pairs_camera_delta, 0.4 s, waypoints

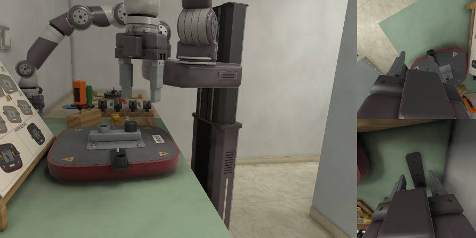R -572 30 1033, -5 97 24, -96 2 -27, 60. L -79 -51 560, -4 97 23, -93 -12 35, 58. Base. Camera 1156, 4 -97 -23

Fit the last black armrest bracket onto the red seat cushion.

R: position x=-3 y=+49 z=+14 rotation rx=+0.1 ry=-1.4 rz=-0.4 | L: position x=+0 y=+0 z=+1 | base forward=+0 left=+0 turn_left=+0.0
